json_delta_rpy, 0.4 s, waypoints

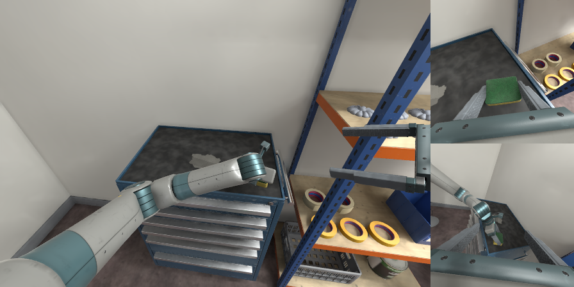R 523 -249 300, 51 77 -39, 86 -43 28, 128. L 688 -94 28, 64 -21 -74, -31 -95 0, 86. Camera 142 10 573, 80 11 -59, 14 -99 0

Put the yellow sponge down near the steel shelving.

{"right": {"position": {"x": 0.2, "y": -0.4, "z": -0.2}, "rotation": {"roll": 0.0, "pitch": -0.1, "yaw": 0.0}}, "left": {"position": {"x": -0.2, "y": -0.5, "z": -1.2}, "rotation": {"roll": -0.1, "pitch": 0.0, "yaw": -0.1}, "grip": 0.91}}
